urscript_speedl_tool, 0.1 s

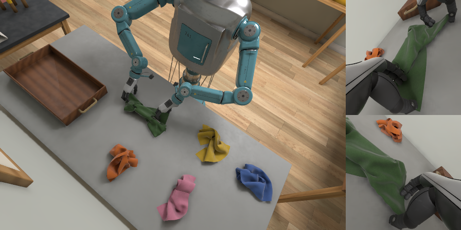R -140 976 645, -1 100 -1, -60 -1 -80, 50, tips 15 14 124, 21 79 125, 4 79 126. L 62 974 532, -1 100 -1, 85 2 53, 49, tips 15 -15 125, 21 -79 125, 4 -79 125. Base. Camera 1792, 10 87 48, 99 -12 0

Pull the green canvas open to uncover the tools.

speedl(in_tool([0.001, 0.000, 0.016, 0.00, 0.00, 0.00]), a=5) # right
rq_move(122) # right
set_thumb([0.000, 0.000, 0.000]) # right
set_index([0.000, 0.000, 0.000]) # right
set_middle([0.000, 0.000, 0.000]) # right
speedl(in_tool([0.000, 0.000, 0.015, 0.00, 0.00, 0.00]), a=5) # left
rq_move(124) # left
set_thumb([0.000, 0.000, 0.000]) # left
set_index([0.000, 0.000, 0.000]) # left
set_middle([0.000, 0.000, 0.000]) # left
set_base([0.000, 0.000, 0.00])
